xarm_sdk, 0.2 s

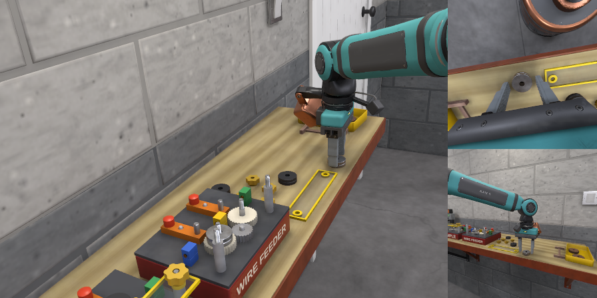R 356 -376 903, 0 0 -100, 3 100 0, 54. Camera 177 509 1350, 43 -80 -42, -90 -43 -9
arm.set_servo_cartesian([356.3, -376.3, 903.5, -179.9, 0.2, 178.1])
arm.set_gripper_position(415)

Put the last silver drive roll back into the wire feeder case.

arm.set_servo_cartesian([356.5, -375.9, 896.2, -179.9, 0.2, 178.1])
